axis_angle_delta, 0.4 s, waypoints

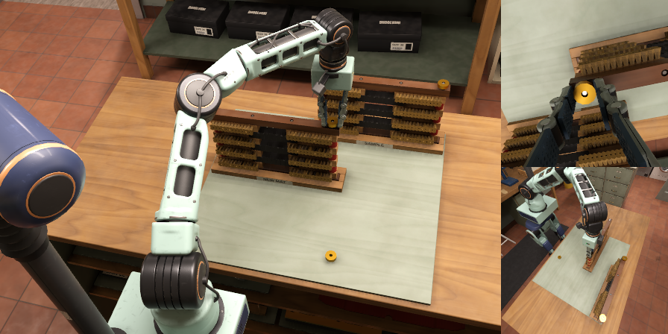R 618 -192 1089, -1 0 -100, -5 100 0, 28. Base. Camera -403 -382 2131, 60 26 -76, 27 -96 -11

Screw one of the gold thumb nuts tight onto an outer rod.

position: 0.0 0.0 0.0; rotation: 0.00 0.00 1.00 15.0; gripper: 3.9
base: 0.0 0.0 0.0
